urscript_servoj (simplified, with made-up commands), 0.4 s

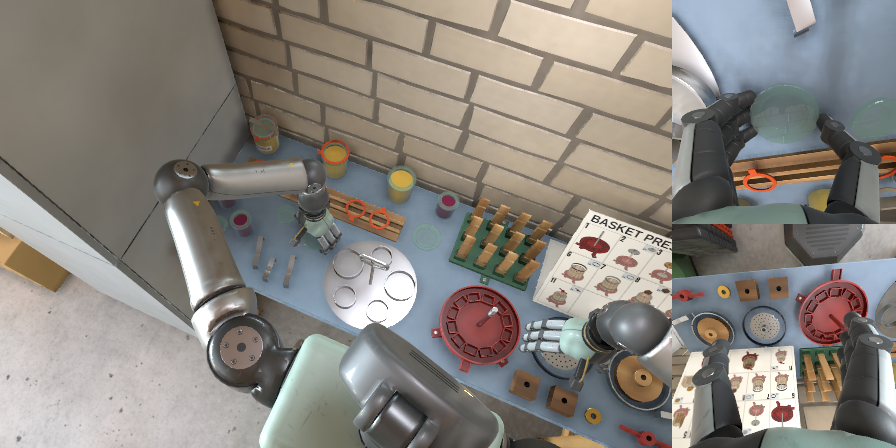R joints 142 63 -127 142 -80 22 73, 351 -291 267, -1 0 -100, 0 100 0, 126, tips 0 -75 145, 23 74 147, 0 74 147, -23 74 147. L joints 90 54 -117 104 -64 -6 32, 471 323 20, -1 0 -100, 27 96 0, 74, tips 0 47 145, 23 -39 146, 0 -44 146, -23 -39 146. Torso joints 781. Base. Camera 8 40 1291, 37 18 -91, 41 -91 -1
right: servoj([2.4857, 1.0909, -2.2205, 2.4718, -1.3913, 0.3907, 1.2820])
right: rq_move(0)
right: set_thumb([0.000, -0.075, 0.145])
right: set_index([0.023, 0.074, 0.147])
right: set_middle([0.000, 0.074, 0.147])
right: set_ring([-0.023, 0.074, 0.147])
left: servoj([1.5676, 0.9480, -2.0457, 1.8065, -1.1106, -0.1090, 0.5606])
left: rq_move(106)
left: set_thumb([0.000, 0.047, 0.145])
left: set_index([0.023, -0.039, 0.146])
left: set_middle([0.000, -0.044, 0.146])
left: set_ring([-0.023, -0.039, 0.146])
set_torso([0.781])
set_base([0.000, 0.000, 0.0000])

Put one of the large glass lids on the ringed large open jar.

right: servoj([2.4896, 1.0924, -2.2192, 2.4720, -1.3938, 0.3949, 1.2809])
left: servoj([1.6479, 0.9617, -2.0539, 1.8455, -1.1595, -0.0679, 0.5858])
left: rq_move(136)
left: set_thumb([0.000, 0.030, 0.143])
left: set_index([0.023, -0.031, 0.146])
left: set_middle([0.000, -0.028, 0.144])
left: set_ring([-0.023, -0.032, 0.146])
set_torso([0.779])
set_base([0.000, 0.000, 0.0001])
